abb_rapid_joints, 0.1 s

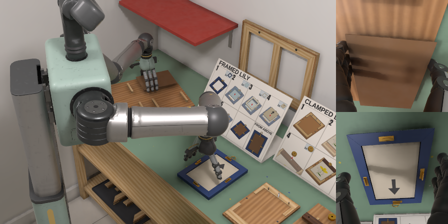R joints 85 10 -113 88 -66 -4 50, 488 -18 82, -1 0 -100, -47 88 0, 126, tips 0 -82 141, 23 80 144, 0 80 143, -23 79 144. L joints 23 29 50 54 -10 -91 -128, 419 710 24, 0 -1 -100, -13 99 -1, 126, tips 0 69 144, 23 -76 145, 0 -77 145, -23 -78 145. Torso joints 816. Base. Camera -1 -1373 1443, 20 77 -61, 97 -25 -1
T_ROB_R: MoveAbsJ [85.3,9.7,-113.1,87.8,-66.2,-3.6,50.4], vmax, fine, tool0;
T_ROB_R: g_MoveTo 126.1;
T_ROB_R: Set_thumb [0.0,-82.0,141.0];
T_ROB_R: Set_index [23.0,79.8,143.8];
T_ROB_R: Set_middle [0.0,80.1,143.3];
T_ROB_R: Set_ring [-23.0,79.3,143.7];
T_ROB_L: MoveAbsJ [22.8,28.8,49.9,54.2,-10.0,-90.8,-128.1], vmax, fine, tool0;
T_ROB_L: g_MoveTo 126.1;
T_ROB_L: Set_thumb [0.0,69.0,144.2];
T_ROB_L: Set_index [23.0,-76.4,144.8];
T_ROB_L: Set_middle [0.0,-76.9,144.7];
T_ROB_L: Set_ring [-23.0,-77.5,144.7];
Set_torso [815.7];
Set_base [0.0,0.0,0.0];

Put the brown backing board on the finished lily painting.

T_ROB_R: Set_thumb [0.0,-81.9,141.1];
T_ROB_R: Set_index [23.0,79.6,143.8];
T_ROB_R: Set_middle [0.0,79.9,143.3];
T_ROB_L: Set_thumb [0.0,73.6,141.2];
T_ROB_L: Set_index [23.0,-69.5,146.9];
T_ROB_L: Set_middle [0.0,-69.4,146.7];
T_ROB_L: Set_ring [-23.0,-73.1,145.7];
Set_base [0.0,-0.1,0.0];
